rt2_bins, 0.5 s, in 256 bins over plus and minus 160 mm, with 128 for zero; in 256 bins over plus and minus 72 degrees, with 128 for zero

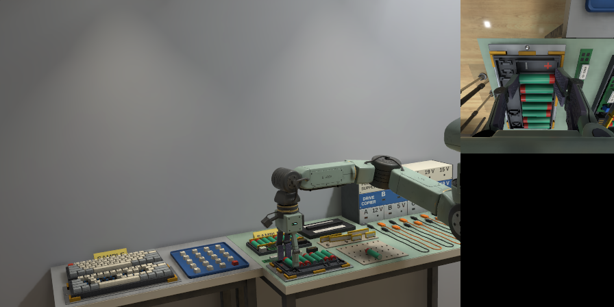R 651 301 835, 0 0 -100, 97 -26 0, 64. Camera -548 1328 1453, 81 -56 -18, -58 -82 -6

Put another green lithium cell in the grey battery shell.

0 128 128 130 129 127 128 87
